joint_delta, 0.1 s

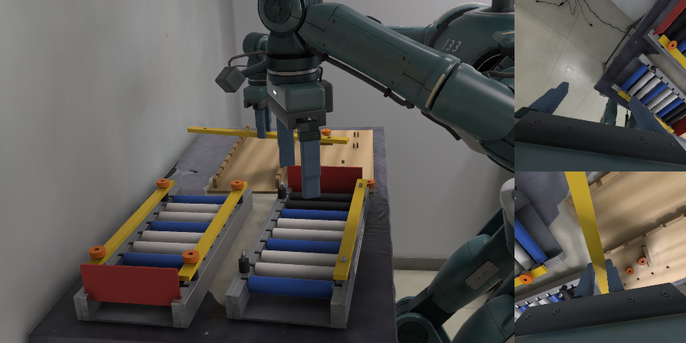R joints 90 44 -87 88 -91 93 59, 518 -236 153, 0 0 -100, -26 -97 0, 21. L joints 131 83 -104 101 -79 116 -139, 355 459 310, -1 0 -100, 35 -93 0, 110. Torso joints 325. Base. Camera 265 1206 590, 18 -92 -35, -98 -17 -6

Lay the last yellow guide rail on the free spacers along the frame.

R497472504516501498449494 B500500500
